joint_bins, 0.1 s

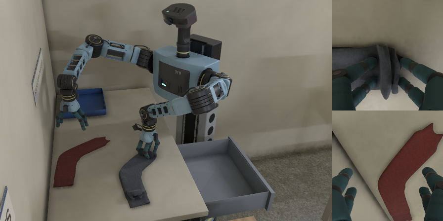R joints 114 42 -124 84 -70 75 92, 540 -257 926, 1 0 -100, -54 84 0, 110, tips 18 -63 131, 19 63 131, -19 63 131, -19 -63 131. L joints 104 22 -123 120 86 -60 103, 344 54 816, 3 0 -100, -99 -13 -3, 36, tips 19 27 130, 19 -25 130, -19 -25 129, -19 24 130. Torso joints 653. Base. Camera 1221 911 1741, -66 -57 -49, -67 75 3

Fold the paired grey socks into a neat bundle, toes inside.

128 128 128 128 128 128 128 252 128 128 128 128 128 128 128 128 128 128 128 128 127 127 128 125 131 127 125 0 128 123 125 128 133 123 128 133 123 128 123 123 128 128 128 128
